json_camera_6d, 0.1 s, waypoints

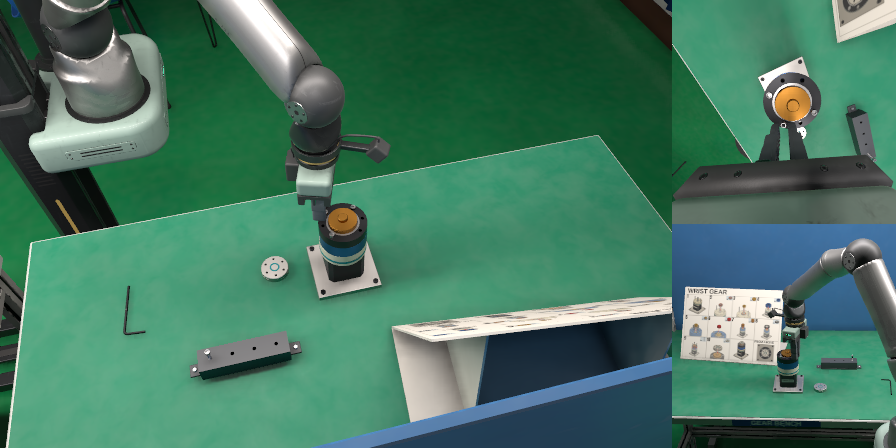R -25 -25 878, 1 61 80, -9 79 -60, 12. Camera 827, -2 -61 -79
{"arm": {"position": [-0.025, -0.025, 0.878], "rotation": [0.996, 0.065, -0.063, -0.090, 0.793, -0.603], "gripper": 0.012}}

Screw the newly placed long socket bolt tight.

{"arm": {"position": [-0.025, -0.024, 0.877], "rotation": [0.998, -0.057, 0.030, 0.063, 0.794, -0.605], "gripper": 0.012}}
